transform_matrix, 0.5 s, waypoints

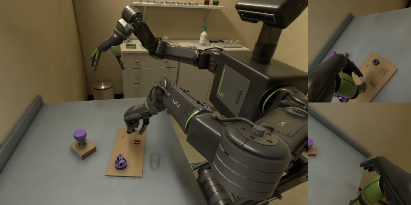R 550 -214 998, 0 0 -100, 100 0 0, 96, tips 15 -12 123, 21 106 124, 4 106 125, -13 107 122, -28 104 102. L 452 15 834, 0 0 -100, -88 48 0, 6, tips 15 -32 124, 16 -62 125, 7 -44 63, -10 -42 57, -22 -41 52. Base. Camera 500 518 1272, -18 -83 -53, -98 18 5
right matrix: 0.000 1.000 -0.003 0.550 1.000 0.000 0.001 -0.214 0.001 -0.003 -1.000 0.998; gripper: 0.096; thumb: 0.015 -0.012 0.123; index: 0.021 0.106 0.124; middle: 0.004 0.106 0.125; ring: -0.013 0.107 0.122; little: -0.028 0.104 0.102
left matrix: -0.482 -0.876 0.002 0.452 -0.876 0.482 -0.003 0.015 0.002 -0.003 -1.000 0.834; gripper: 0.006; thumb: 0.015 -0.032 0.124; index: 0.016 -0.062 0.125; middle: 0.007 -0.044 0.063; ring: -0.010 -0.042 0.057; little: -0.022 -0.041 0.052
base: 0.000 0.000 0.000

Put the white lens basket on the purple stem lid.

right matrix: 0.000 1.000 -0.003 0.550 1.000 0.000 0.000 -0.214 0.000 -0.003 -1.000 0.998
left matrix: -0.924 -0.383 0.001 0.467 -0.383 0.924 -0.004 0.042 0.000 -0.004 -1.000 0.861; gripper: 0.000; thumb: 0.016 -0.045 0.121; index: 0.017 -0.050 0.121; middle: 0.007 -0.045 0.062; ring: -0.010 -0.042 0.056; little: -0.022 -0.042 0.051
